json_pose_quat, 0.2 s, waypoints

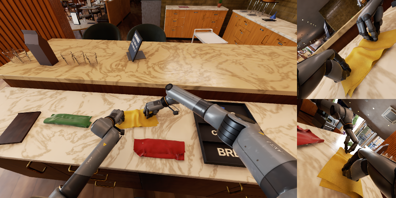R 579 55 18, -7 33 -94, -18 92 34, 0, tips 16 41 123, 24 49 125, 6 48 125, -13 48 121. L 534 216 16, 26 -1 -97, -96 8 -26, 0, tips 16 -44 122, 24 -51 125, 6 -49 124, -13 -48 121. Base. Head 6 46. Camera 129 7 644, 69 7 -72, 10 -100 0
{"right": {"position": [0.579, 0.055, 0.018], "rotation": [0.019, 0.098, -0.980, -0.173], "gripper": 0.000, "thumb": [0.016, 0.041, 0.123], "index": [0.024, 0.049, 0.125], "middle": [0.006, 0.048, 0.125], "ring": [-0.013, 0.048, 0.121]}, "left": {"position": [0.534, 0.216, 0.016], "rotation": [0.092, -0.670, 0.731, -0.091], "gripper": 0.000, "thumb": [0.016, -0.044, 0.122], "index": [0.024, -0.051, 0.125], "middle": [0.006, -0.049, 0.124], "ring": [-0.013, -0.048, 0.121]}, "base": [0.000, 0.000, 0.000], "head": [0.098, 0.799]}

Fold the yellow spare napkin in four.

{"right": {"position": [0.579, 0.061, 0.014], "rotation": [0.020, 0.097, -0.980, -0.172], "thumb": [0.019, 0.053, 0.119], "index": [0.023, 0.041, 0.122], "middle": [0.006, 0.044, 0.122]}, "left": {"position": [0.535, 0.216, 0.015], "rotation": [0.091, -0.670, 0.731, -0.091], "thumb": [0.021, -0.066, 0.111], "index": [0.023, -0.035, 0.117], "middle": [0.006, -0.042, 0.120], "ring": [-0.013, -0.047, 0.121]}}
